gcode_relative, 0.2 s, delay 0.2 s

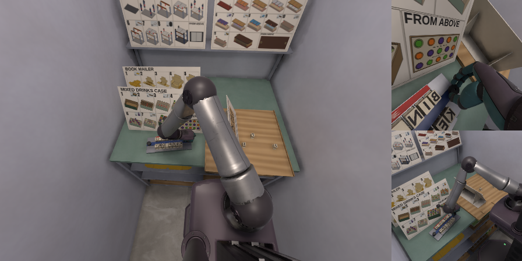R 452 231 45, 3 -3 -100, 47 -88 4, 19, tips 16 30 124, 24 64 126, 7 65 126, -10 43 56, -22 42 51. Base. Head 3 57. Camera 12 161 843, 54 2 -84, 5 -100 0

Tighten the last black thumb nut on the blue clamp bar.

G91 G1 X-0.7 Y0.5 Z0.8 A-0.3 B0.4 C-10.7 S4.0
M100 (thumb) -0.9 -2.1 1.0
M100 (index) 0.4 2.0 -0.3
M100 (middle) 0.2 0.9 0.0
